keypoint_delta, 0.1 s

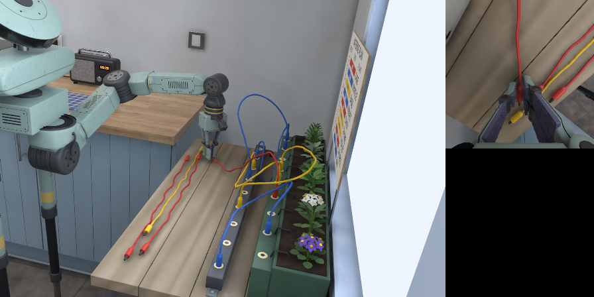R 13 602 1340, 0 100 0, -88 0 -47, 11. Base. Camera 628, 4 40 92, 100 -10 0

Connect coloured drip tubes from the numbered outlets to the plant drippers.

R496476478500499495521501504 B500500500
